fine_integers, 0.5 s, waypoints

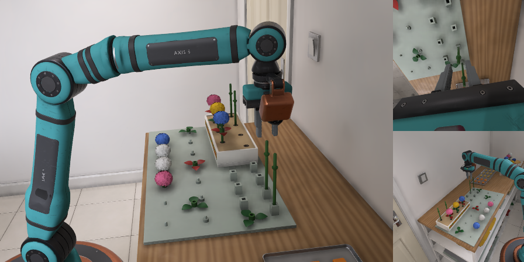R 755 -163 206, 0 0 -100, 100 6 0, 30. Camera 572 -1054 595, 1 92 -39, 100 -3 -7
75493,-16308,20574,21508,22891,-27,2959

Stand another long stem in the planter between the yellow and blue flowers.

75508,-16376,16806,21497,22882,-15,2959
